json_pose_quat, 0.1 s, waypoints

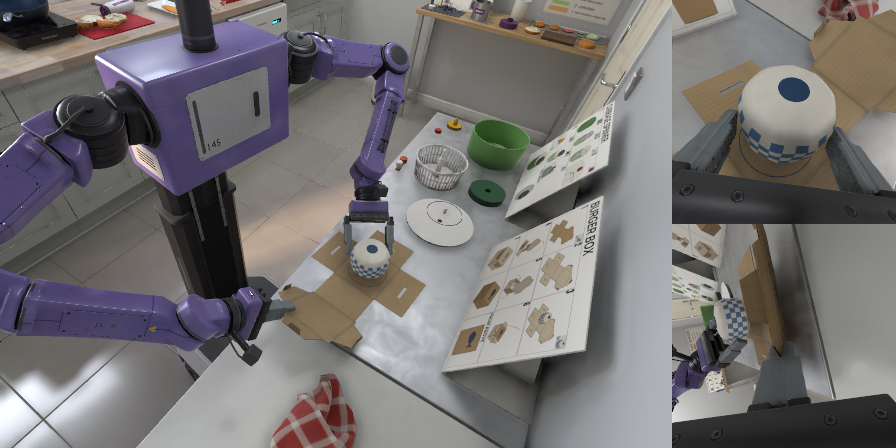R 411 -135 62, 25 82 -51, 0 -53 -85, 1. L 442 121 56, 55 -61 -57, -74 -67 0, 93. Base. Camera 716 -426 747, -40 58 -71, 77 63 8
{"right": {"position": [0.411, -0.135, 0.062], "rotation": [0.483, -0.867, 0.058, -0.109], "gripper": 0.001}, "left": {"position": [0.442, 0.121, 0.056], "rotation": [0.186, 0.811, -0.359, 0.423], "gripper": 0.093}, "base": [0.000, 0.000, 0.000]}

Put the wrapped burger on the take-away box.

{"right": {"position": [0.411, -0.136, 0.062], "rotation": [0.488, -0.865, 0.059, -0.107], "gripper": 0.000}, "left": {"position": [0.438, 0.124, 0.038], "rotation": [0.189, 0.809, -0.363, 0.422], "gripper": 0.087}, "base": [0.000, 0.000, -0.001]}
